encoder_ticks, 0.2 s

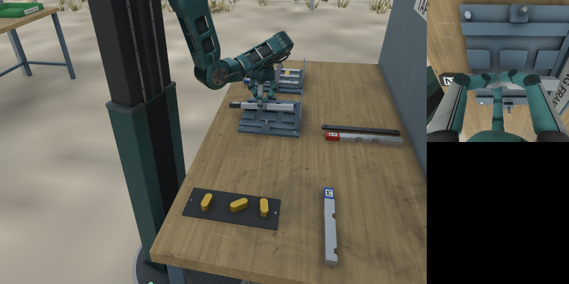R joints -61 7 97 41 -111 87, 177 314 62, 1 0 -100, 97 -23 0, 18, tips 0 -10 147, 10 6 148, -25 15 153. Torso joints 840. Base. Camera 615 -738 651, -44 70 -56, 86 51 -4
1359,2130,3157,2520,781,3039,18,0,-10,147,10,6,148,-25,15,153,840,0,0,2048

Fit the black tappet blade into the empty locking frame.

1357,2131,3163,2520,777,3045,3,0,-3,143,-7,-4,136,7,-5,134,840,0,0,2048
